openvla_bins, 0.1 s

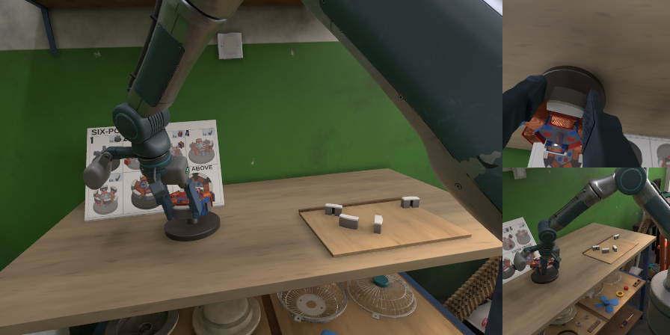R -189 108 637, 6 81 58, -100 3 6, 50. Base. Camera 344, -5 -96 -27

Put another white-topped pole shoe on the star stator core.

127 121 126 128 128 128 142 128 128 128
